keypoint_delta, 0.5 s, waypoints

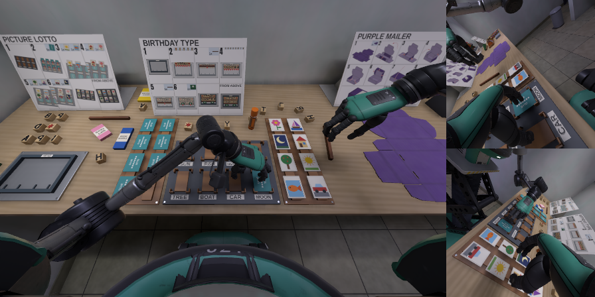R 334 324 270, 0 100 1, -100 0 0, 44, tips 15 17 124, 24 76 125, 6 77 125, -10 40 67, -21 39 59. L 78 435 196, 1 100 0, -100 1 1, 65, tips 15 -7 125, 24 -87 126, 7 -87 125, -10 -39 62, -21 -39 56. Base. Head 0 48. Camera 493, 0 82 57, 100 0 0

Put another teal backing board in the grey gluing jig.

R499500500501499500501500500t500501501i500500500m500500500r500501499l500500500 L308500490495500497504501499t500500500i500499500m500500500r500499504l500500503 B500500500 E500500
